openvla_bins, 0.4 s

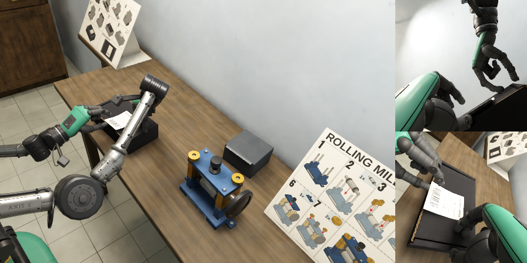R -182 -23 959, -3 78 63, -46 -57 68, 29, tips 15 25 125, 23 69 126, 6 68 125, -10 40 66, -21 39 60. L -303 -41 956, 59 -5 81, -41 84 35, 10, tips 15 -28 125, 16 -64 125, 6 -44 74, -10 -40 66, -22 -39 59. Base. Camera 1559, 7 -72 -69

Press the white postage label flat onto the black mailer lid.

128 128 128 128 128 128 86 128 128 128 128 128 128 127 129 128 128 128 128 128 128 128 133 121 127 128 128 128 28 128 128 128 128 128 128 128 128 128 128 128 128 128 128 128 128 128 128
